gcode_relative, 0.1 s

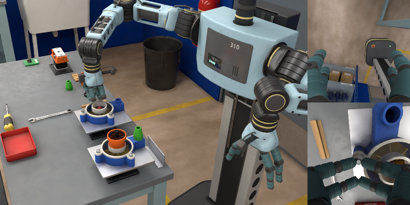R 452 -328 944, 0 0 -100, 25 97 0, 6, tips 19 -11 109, 19 11 109, -19 7 109, -19 -7 109. L 372 333 1046, 0 0 -100, 0 -100 0, 112, tips 19 66 131, 19 -66 131, -19 -66 131, -19 66 131. Base. Camera 1029 686 1682, -55 -64 -54, -77 64 3

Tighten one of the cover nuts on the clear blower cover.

T1 G91 G1 X-2.2 Y-3.7 Z0.4 A0.0 B0.2 C-11.1 S0.0
T1 M100 (thumb) 0.0 2.0 -1.2
T1 M100 (index) 0.0 -3.7 -1.6
T1 M100 (middle) 0.0 -3.3 -1.7
T1 M100 (ring) 0.0 3.3 -1.8
